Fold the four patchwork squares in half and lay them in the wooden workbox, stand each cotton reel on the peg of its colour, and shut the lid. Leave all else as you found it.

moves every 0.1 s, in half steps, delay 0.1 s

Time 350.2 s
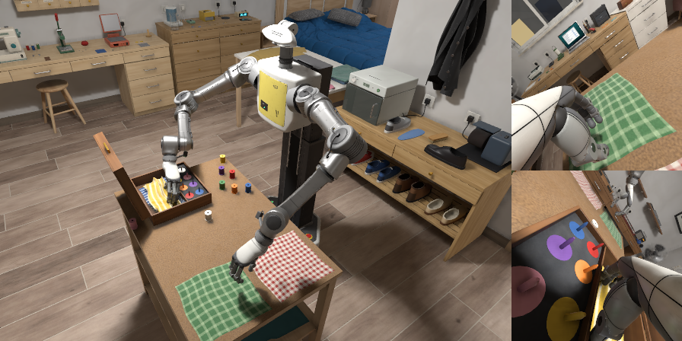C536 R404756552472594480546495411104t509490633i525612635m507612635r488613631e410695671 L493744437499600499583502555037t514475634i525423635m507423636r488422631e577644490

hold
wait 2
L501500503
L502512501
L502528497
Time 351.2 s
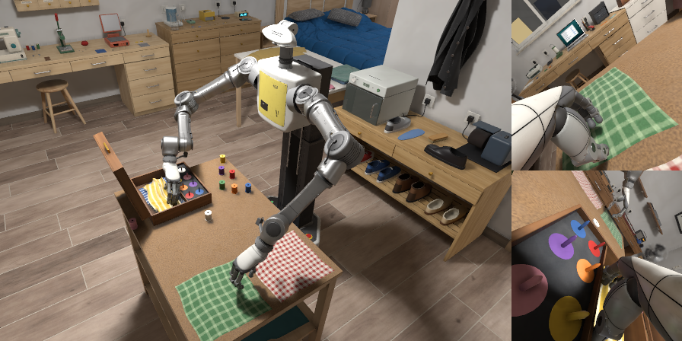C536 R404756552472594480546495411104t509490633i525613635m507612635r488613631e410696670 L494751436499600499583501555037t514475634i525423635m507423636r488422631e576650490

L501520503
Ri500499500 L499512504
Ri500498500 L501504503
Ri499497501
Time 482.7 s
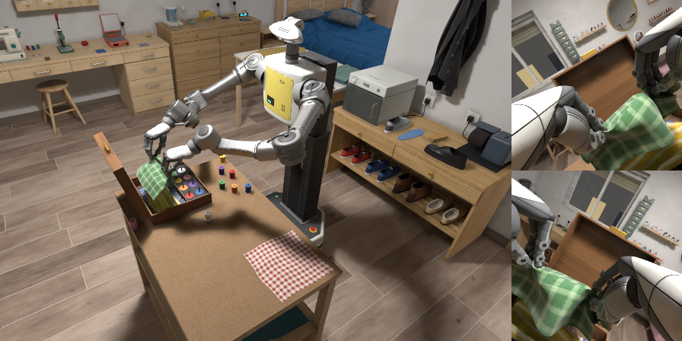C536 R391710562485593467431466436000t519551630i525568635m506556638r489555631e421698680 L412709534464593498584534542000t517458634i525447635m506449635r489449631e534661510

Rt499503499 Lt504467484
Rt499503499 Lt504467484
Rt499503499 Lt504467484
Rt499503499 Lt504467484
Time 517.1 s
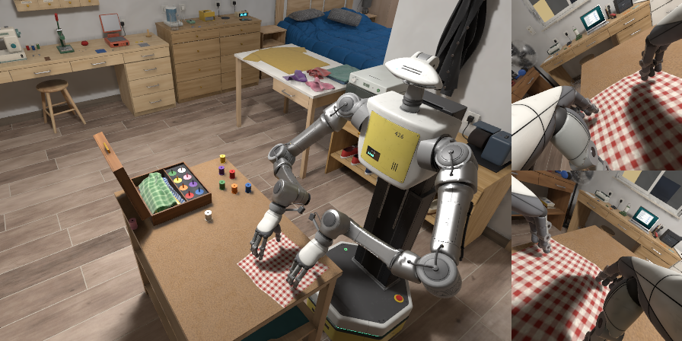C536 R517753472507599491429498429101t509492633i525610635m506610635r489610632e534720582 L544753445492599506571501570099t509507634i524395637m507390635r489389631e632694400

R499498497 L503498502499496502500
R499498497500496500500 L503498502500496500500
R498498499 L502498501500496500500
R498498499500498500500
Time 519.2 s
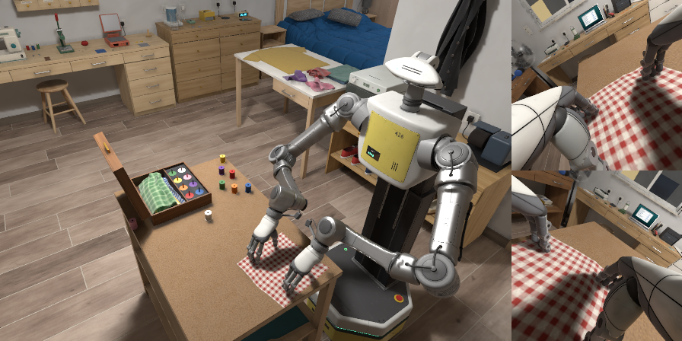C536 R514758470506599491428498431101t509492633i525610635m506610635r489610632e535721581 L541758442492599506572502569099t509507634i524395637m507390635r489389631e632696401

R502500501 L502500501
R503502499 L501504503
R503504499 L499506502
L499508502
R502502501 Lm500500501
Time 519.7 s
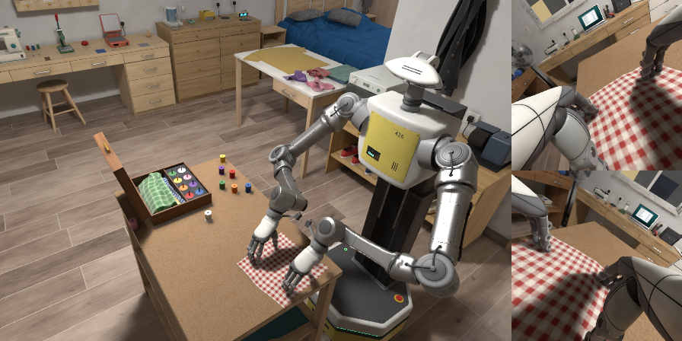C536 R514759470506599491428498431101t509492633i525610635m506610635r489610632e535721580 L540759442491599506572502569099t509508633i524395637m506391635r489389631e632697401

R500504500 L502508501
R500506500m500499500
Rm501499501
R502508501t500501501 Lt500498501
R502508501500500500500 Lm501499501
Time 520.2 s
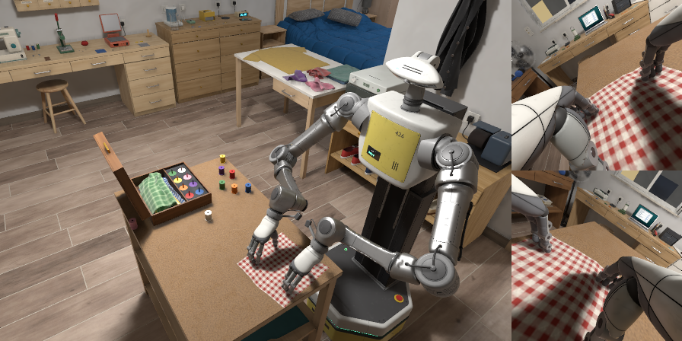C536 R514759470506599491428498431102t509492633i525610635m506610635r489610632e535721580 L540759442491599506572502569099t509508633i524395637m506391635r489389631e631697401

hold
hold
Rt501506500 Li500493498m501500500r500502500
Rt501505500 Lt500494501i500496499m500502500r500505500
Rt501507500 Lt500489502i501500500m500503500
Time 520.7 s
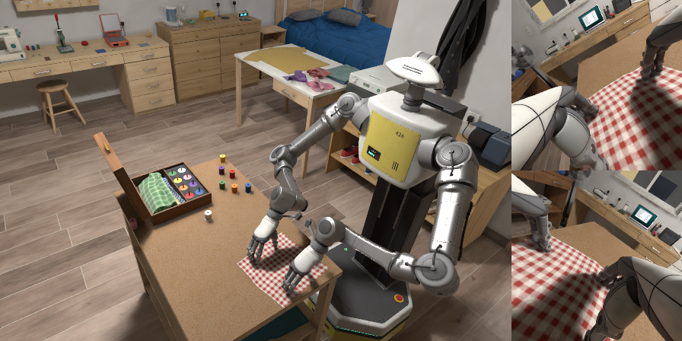C536 R514759470505599491428498431101t509492634i525610635m507610635r489610632e535721580 L540759442491599506572502569099t509508634i524394637m506391635r489390631e631697401

Rt502514500 Lt500487503i500504501m500504501
Rt502511500 Lt500488503i500502501r500502500
Rt501509501 Lt500491502
Lt500488502i500499500m500506501
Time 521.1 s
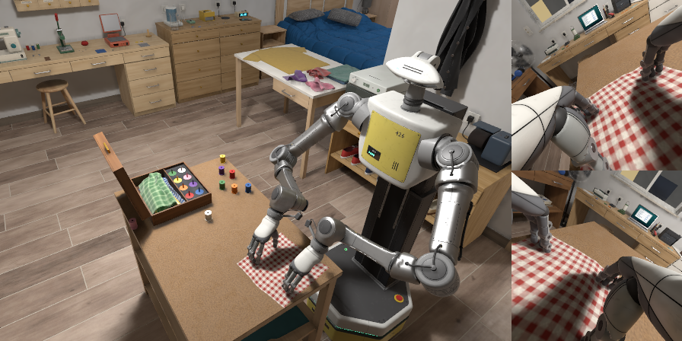C536 R515759470505599491428498431097t510497633i525610635m507611635r489610632e535721580 L540759442492599506572502569097t509506634i525396637m506390635r489394631e631697401

Lt500480503i500505501m500508501
Lt500480502
Lt500484502i500502500m500507500
Lt499488501i500497499m500506500
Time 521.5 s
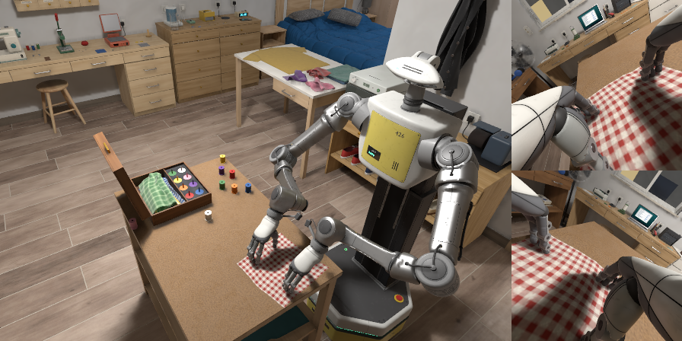C536 R514759470506599491428498431095t510498633i525610635m507610635r489610632e535721580 L540759442492599506572502569093t510504635i524399638m506391635r489395631e631697401

Lt499492501i500495499m500504500
L502510501500500500500t499495501i500493499
Lt501497499m500502501
Lt501497498i500495499
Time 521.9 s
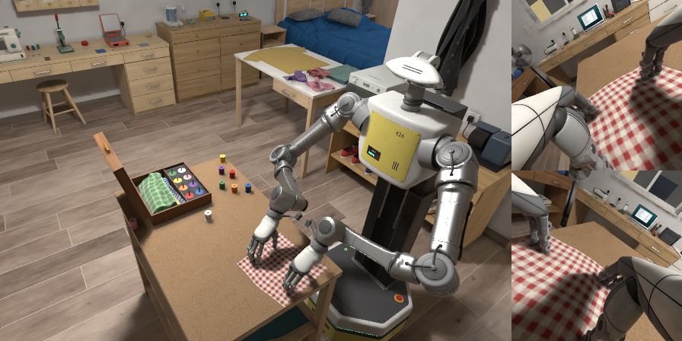C536 R514759470506599491428498431095t510498633i525610635m507610635r489610632e535721580 L540759443492599507572501569090t510501635i524397638m506393635r489395631e631696401

Lt501498498
hold
hold
hold
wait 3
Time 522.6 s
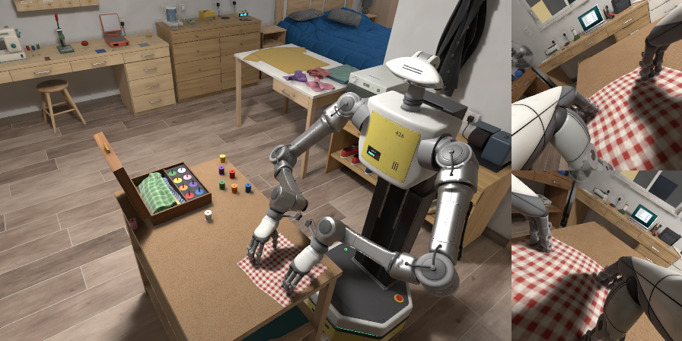C536 R514759470506599491428498431095t510498633i525610635m507610635r489610632e535721580 L540759443491599506572502569091t510501633i524394637m506393635r489395631e631697401

hold
Rt503519501
Rt504524501
hold
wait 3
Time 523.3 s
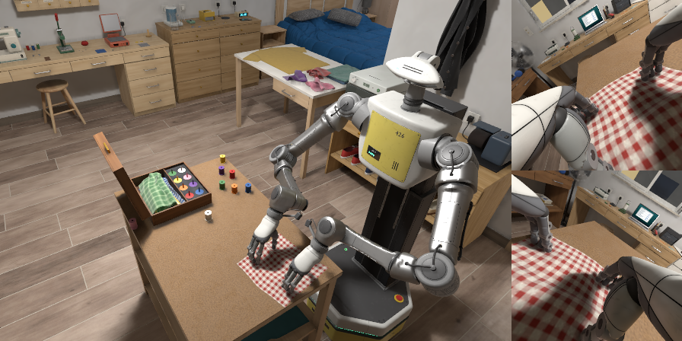C536 R515759470506599492428499431088t511506634i525610635m507611635r489610632e535721580 L540759443491599506572502569091t510501633i524394637m506393635r489395631e631697401

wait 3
Lt503484500
Lt504478501
Lt504478501
hold
L499510497
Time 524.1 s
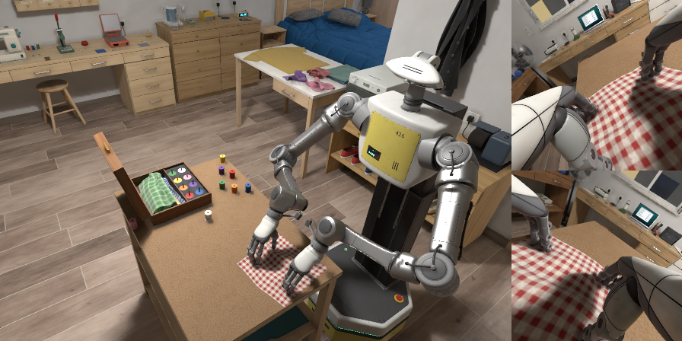C536 R515759470506599492428499431087t511507634i525610635m507612635r489610632e535721580 L541759443492599506572502569085t511494634i524394637m506392635r489395631e631697401

hold
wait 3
Rt500501499i500496500m500496500r500497500 Lt500502500i501497499r500505500
R498506499i500493500m500493500r500494500 L499508497i501500499m501507500r500508500
R498504499i500490500m500490500r500491500 L501506498i500504499m501510500r500510500
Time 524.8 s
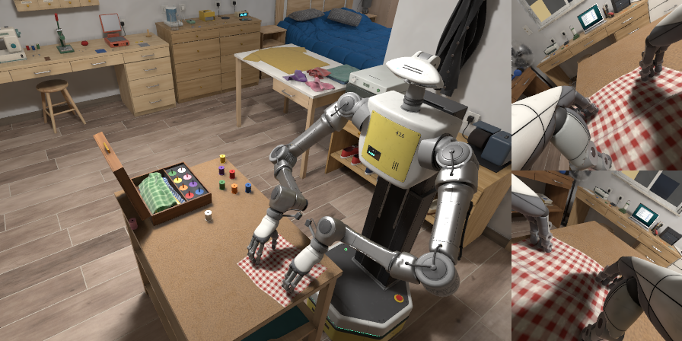C536 R515759470506599492428499431087t511507634i525608635m507611635r489610631e535721580 L540759443492599507572501569081t512490634i524394637m506392635r489397631e631697401

Ri500490500m500487500r500490500 Lt500502499i500504498m501512500r500510500
Ri500490500m500487501r500489500 Lt500502500i500503498m501512500r500511500
R503504502t500503501i500490500m500487501r500489500 Li500504499m500512500r500511500
Ri500489500m500487501r500489500 Li500507500m500512500r500505500
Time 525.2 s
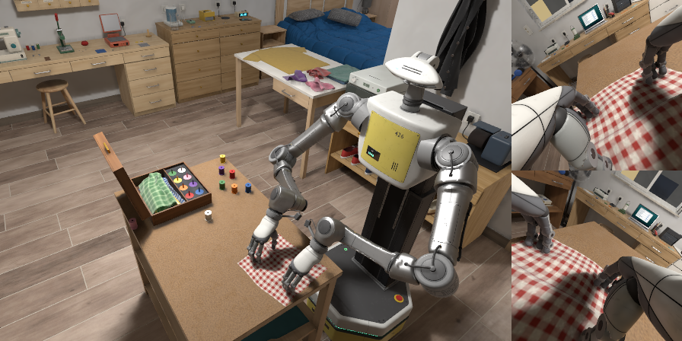C536 R514759470506599491428498431078t511505633i525595636m507602635r489597631e535721580 L540759442492599506572502569078t511493634i525400636m507399635r489410631e631697401

Rt500502500i500489500m500488500r500489500 Li500510500m500511500r500505500
Rt500499500i500495500m500488500r500495500 Li500511500m500512500
Rt500501500i500499500m499500500 L504508501i500511500m500511500
Rt501515500i500494499m499496499r500499500 Lt500495500i500502500m499501500r500497500
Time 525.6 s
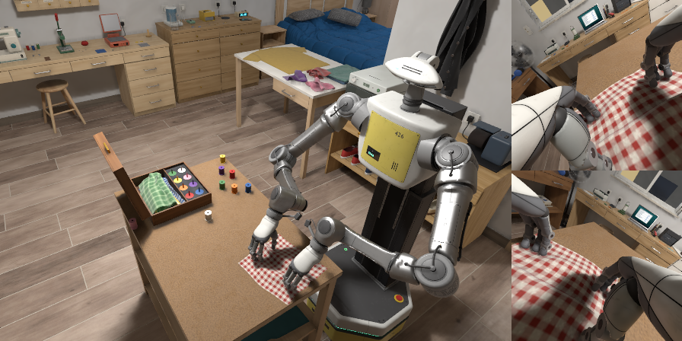C536 R514759470505599491428497431068t511504634i525583636m507595636r489584632e535721580 L540758442492599506572502569067t511493634i525410636m507410635r489418631e631697401

Rt502529498i499486498m499492499 Lt501480498i500507499m499505499r500498500
Rt503538494i499481496m500488498 Lt502466495i499513498m499509498
R500506500t503537493i499484496m500488498r500496500 Lt503463493i499517497m499514498r500502500
Rt502525493i499485496m500486498r500493500 L501506498t503468492i499517497m500515498r500505500
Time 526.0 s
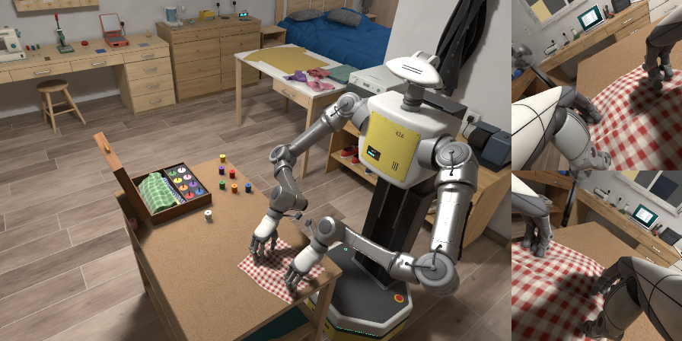C536 R515759470506599491428498431049t513516634i524573634m506589635r489584632e535721580 L540759443492599506572502569057t512487634i525417635m507411635r489416631e631697401

R502504501t499506499i500493500m500488500r500490500 Lt500486496m500515499r500508500
R505504503t497494503i500499502r500489500 L505506503t498502502i500503500r500510500
Rt497491504m500496501r500486500 Lt497509504i501499501m500509500r499511500
Rt497492503i500500502r500496499 Lt497510504i501498502m500508500r499509500
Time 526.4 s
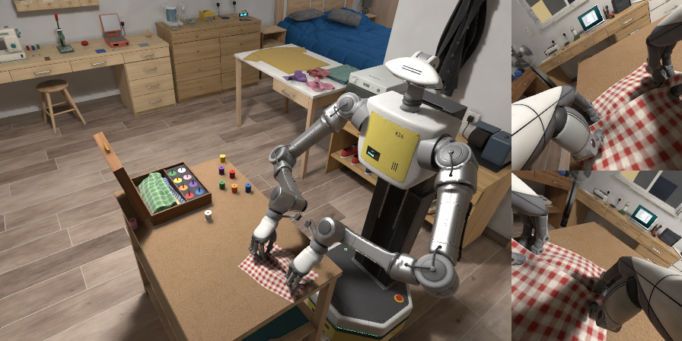C536 R514759470505599491428497431008t518543629i524559632m506574634r489579632e535721580 L540759442491599506572502569009t518455628i524436632m507423634r489424631e631697401

Rt498494502r500495498 Lt497509503i501497502r500506500
Rt499496501i501500501r500495498 Lt498507502
Rt499496501m500498501r500499500 Li500498501r500502500
Rt499495501 Lt499504501i500498501m500507500r500502500
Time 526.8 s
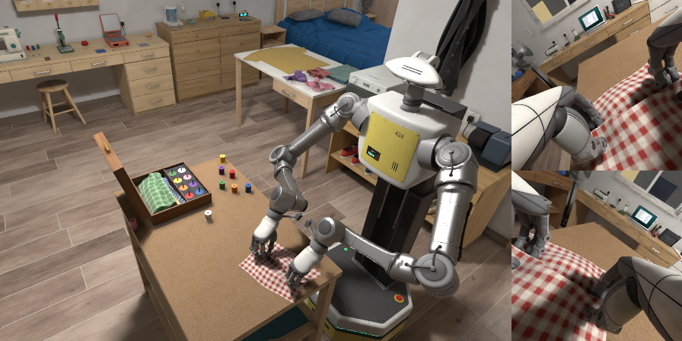C536 R514759470505599491428497431015t516535632i524559634m506573634r489572631e535722580 L540759442491599506572503569021t516466633i525434634m507424635r489433631e631697401

Ri500501501r499500500 Lt499503501
Rt499496501m500499501 L506508506t499503501
hold
R503504502
Rr501500500 L506508506r500501500
hold
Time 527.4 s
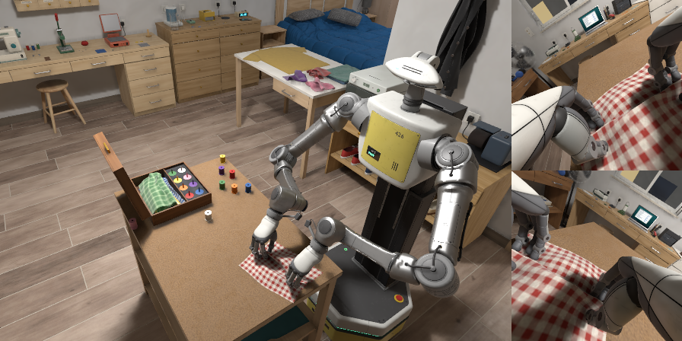C536 R514759470505599491428497431019t515531633i524560635m506573635r488572631e535721580 L540758442491599505572503569026t515471634i525432635m507424636r489435631e631697401

R503504502 Lt500501500i500499500
hold
Rm500498500
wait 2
Rt499496501i501503501m500500501r500502500 Lt499503500i500498500m499505499r500497501
R502502504t498488501i501515502m500509501r500510501 Lt498510501i501489501m500496500r500488502
Rt497480501i500523501m500515501r500517501 L504506505t497517500i500479501m500490500r500474501
Rt497479500i499524499m500517500 Lt497518500i500479500m500484500r500478500
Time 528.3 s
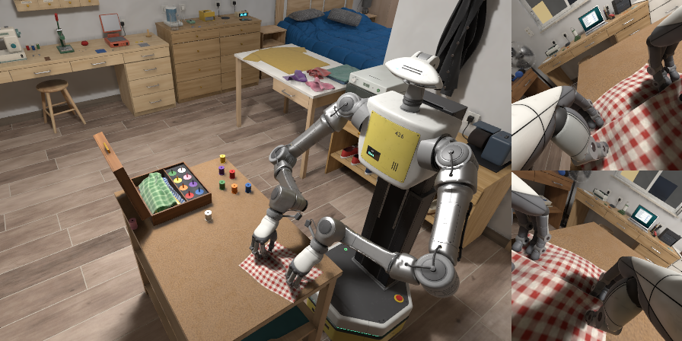C536 R514759470505599491428497431024t515529634i525565636m506574635r489575631e535721580 L540758442491599505572503569032t515474634i525428635m507423636r489432632e631697401

R502504501t497480500i500520499m500518500r500513499 Lt497519499m500483499r500487499
Rt497483499m500514499 Lt497516499m500484499r500492499
Rt498485499m500508500 Lt498514499i500498500m500488499
Rt498486499m500500501 Lt498512499
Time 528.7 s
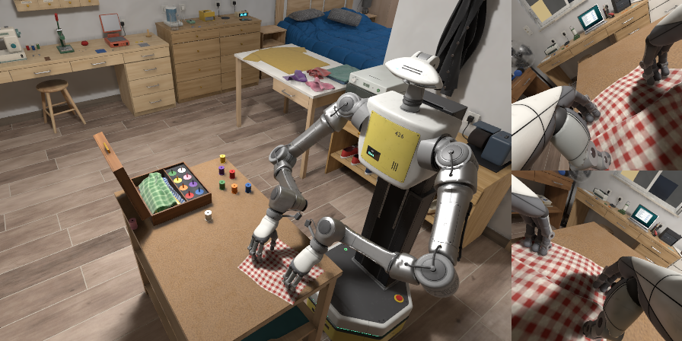C536 R514758470506599491428498431065t512513634i525593636m506595635r489593631e535721580 L540759442492599506572502569065t512488634i525407635m507407635r489409632e631697401

Rt498488499i500500499m500496500 Lt498510499m500500501
Rt500505500i500499499m500498500r500498500 L505506503t500498501i500503500r500502500
Rt502524500i499493500m500495500 Lt501483501i499508500m500506501r500504500
R502504501t503537497i499486500m500491500 Lt502469498i499515499m500510500
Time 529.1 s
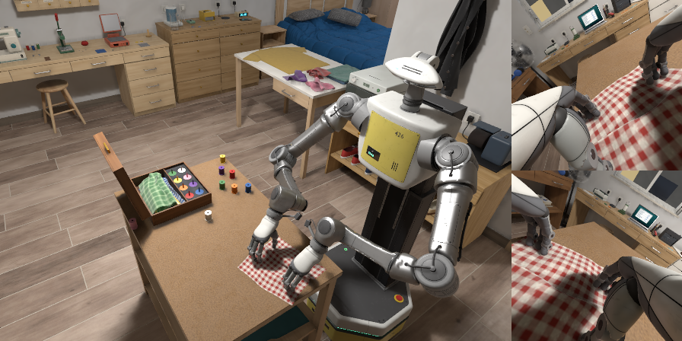C536 R514759470506599491428497431078t511501633i525593635m507598635r489594631e535721580 L540759442492599506572502569078t511497633i525407635m507400635r489406632e631697401

R500506500t503538495i499484499m500490499r500498500 Lt503460494i499517498m500513499
Rt502525496m500490499r500495500 Lt502469494i500513498m500512499r500503500
R502504501t499506499i500494499m500488499r500492500 Lt500488498i500508499m499512500r500506500
Rt498496502m499489500r500490500 Lt498503501i500503500m499511500r500509500
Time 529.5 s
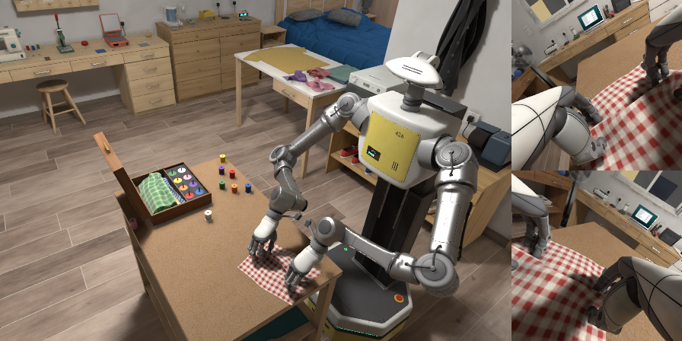C536 R514759470505599491428497431029t517539630i524577634m507591634r489591631e535721580 L540759442492599506572502569028t517462630i524425634m507409634r489410632e631697401

Rt498492502i501500500r500489500 L505506503t497508503i500500501r500510500
Rt498493502r500491500 Lt498508502m500509500r500510500
Rt498494502i500502501m500494501 Lt498507502i501498501
R503506502t499495502i500502501 Lt498506501
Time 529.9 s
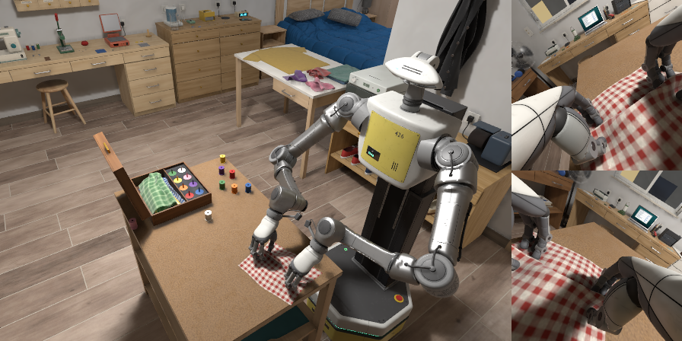C536 R514759470505599490428497431031t516533632i525575634m506586635r489578631e535722580 L540759442491599506572503569030t516467632i524427634m507413635r489422632e631697401

Rt499496501 Lt499505501i500498500m500506500
Rr500498500 Lt499504501i500498500r500501500
Lt499504501
hold
Li500499501
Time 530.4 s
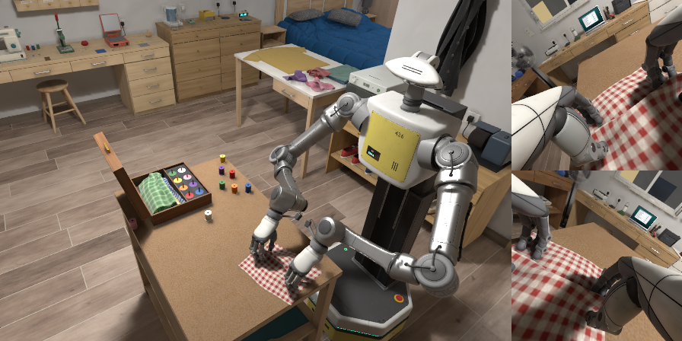C536 R514759469505599490428497431035t515530633i525577635m506585635r489574631e536722580 L540759442491599506572503569037t515472633i525425635m507413635r489426632e631697401

R504508505501500498500t499496501 L507508504501500498500t499504501
R504508505500500500500 L507508504500500500500
R504508505499502502500 L507510504499500502500
R505508503496502502500 L505510503498500503500r500501500
L505508503t499505501
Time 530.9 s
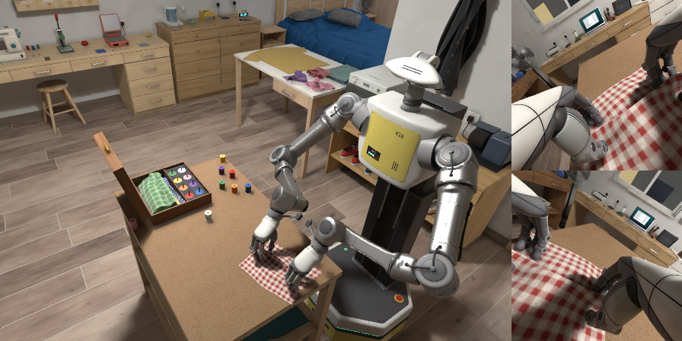C536 R514759470503599489427495431032t515531633i525577635m506581636r489574631e536722581 L540759442490599505572504569033t515470633i525424636m507418635r489426632e632697401

R503508502t499496501m500498500r500499500 Lt499505501i500501500m500502500
Lt499505501r500501500
Ri500499500
hold
Lt499505501
Rt499496501
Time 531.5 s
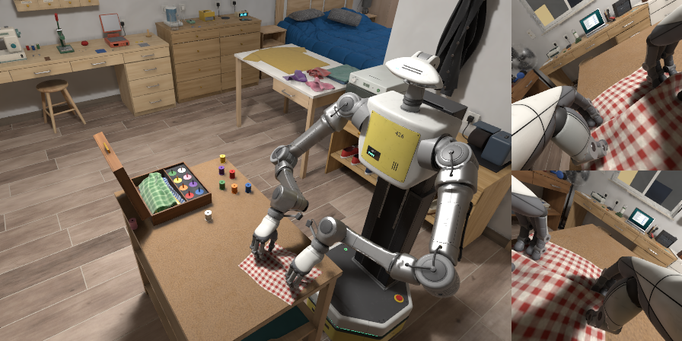C536 R514759470503599488427494431029t516532633i525576635m506579636r489573631e537723581 L540759442489599504572505569031t515470633i525425636m507420635r489428632e632698401

Rt497482501
hold
Rt497482501
hold
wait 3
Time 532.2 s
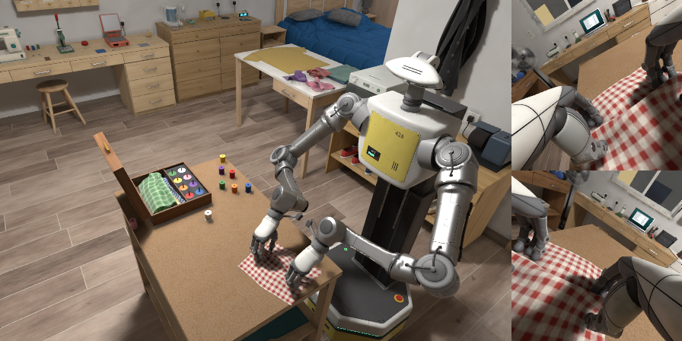C536 R514759469503599488427494431035t515526633i525576635m506579636r489573631e537723581 L540759442489599504572505569031t515470633i525425636m507420635r489428632e632698401

hold
hold
hold
Lt497517501
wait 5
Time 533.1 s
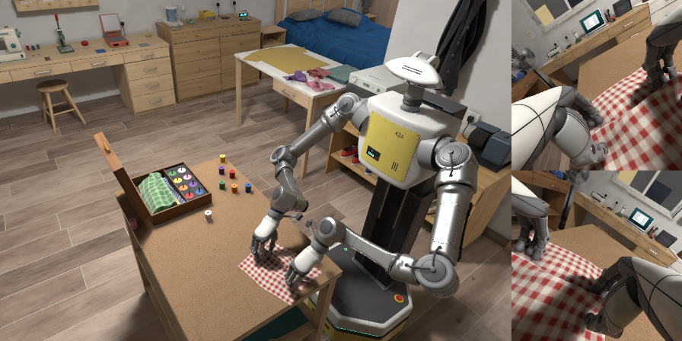C536 R514759469503599488427494431035t515526633i525576635m506579636r489573631e537723581 L540759442489599504572505569035t515473632i525425636m507421635r489428632e632698401

hold
hold
L505508503
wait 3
R502506504503500499500 L505506503
R502504504 L505506503501500498500
R502504504502498497500 L505506503502500497500
L505504503502500497500
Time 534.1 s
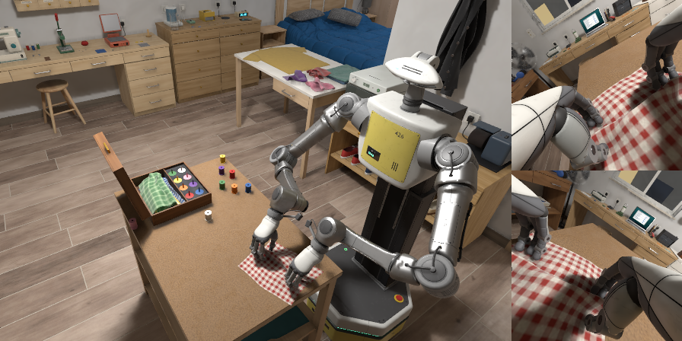C536 R514759469504599489427495431037t514524633i525576635m506579636r489573631e536722581 L540759442489599505572504569036t515475633i525425636m507421635r489428632e632698401

R502502504501500498500
hold
hold
R502502504
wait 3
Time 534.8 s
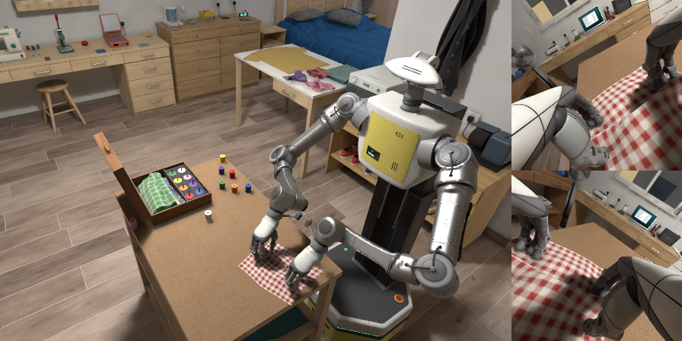C536 R514758470505599490428497431044t513518634i525576635m507579636r489573631e536722580 L540759442491599506572503569041t514480633i525425636m507420635r489428632e632697401

Rt497482500
Rt497484501
Rt497484501
Rt498486499
Rt498485498
